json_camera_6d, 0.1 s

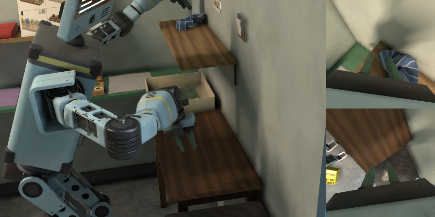R 88 133 1548, 34 82 45, 92 -20 -33, 33. L 121 -522 2252, 55 53 64, 56 33 -76, 39. Base. Camera 994, -8 -89 -45
{"right": {"position": [0.088, 0.133, 1.548], "rotation": [0.181, -0.530, 0.828, 0.921, -0.203, -0.332], "gripper": 0.033}, "left": {"position": [0.121, -0.522, 2.252], "rotation": [0.615, -0.780, 0.118, 0.562, 0.329, -0.759], "gripper": 0.039}, "base": [0.000, 0.000, 0.000]}

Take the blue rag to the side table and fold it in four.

{"right": {"position": [0.087, 0.133, 1.548], "rotation": [0.181, -0.530, 0.828, 0.921, -0.203, -0.332], "gripper": 0.033}, "left": {"position": [0.121, -0.522, 2.253], "rotation": [0.611, -0.784, 0.113, 0.564, 0.330, -0.757], "gripper": 0.039}, "base": [0.000, 0.000, 0.000]}
